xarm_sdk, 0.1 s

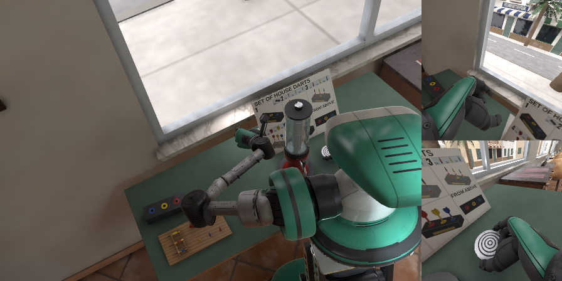R 492 -143 830, 54 39 -75, 58 -81 1, 48, tips 15 5 125, 15 94 127, 6 44 69, -10 40 61, -21 40 55. L 498 226 1125, 69 -33 -65, -43 -90 0, 31, tips 15 -15 124, 15 -78 125, 6 -44 74, -10 -40 66, -21 -39 59. Base. Camera -445 357 2325, 61 2 -79, -16 -97 -15
right.set_servo_cartesian([491.6, -143.3, 829.8, 179.5, -41.8, 36.1])
right.set_gripper_position(428)
right.move_thumb(14.9, 5.2, 124.9)
right.move_index(15.1, 93.6, 127.0)
right.move_middle(6.2, 43.6, 69.4)
right.move_ring(-9.6, 39.9, 61.3)
right.move_little(-20.6, 39.6, 54.8)
left.set_servo_cartesian([497.9, 226.0, 1125.5, -179.7, -49.8, -25.6])
left.set_gripper_position(270)
left.move_thumb(14.6, -15.3, 124.3)
left.move_index(14.8, -77.9, 125.5)
left.move_middle(6.4, -43.7, 73.8)
left.move_ring(-9.8, -40.3, 65.8)
left.move_little(-21.5, -38.7, 59.3)
base.move(0.0, 0.0, 0.0)

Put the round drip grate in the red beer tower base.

right.set_servo_cartesian([474.3, -145.8, 864.6, 179.6, -41.9, 36.1])
right.set_gripper_position(289)
right.move_thumb(16.1, 24.9, 124.1)
right.move_index(15.4, 77.1, 128.3)
right.move_middle(6.1, 43.5, 66.4)
right.move_ring(-9.6, 39.9, 58.4)
right.move_little(-20.3, 39.7, 53.7)
left.set_servo_cartesian([497.4, 225.7, 1125.4, -179.7, -49.8, -25.7])
left.set_gripper_position(273)
left.move_thumb(14.5, -14.6, 124.5)
left.move_index(14.8, -78.0, 125.5)
left.move_middle(6.4, -43.7, 73.9)
left.move_ring(-9.9, -40.1, 65.4)
left.move_little(-21.5, -38.7, 59.8)
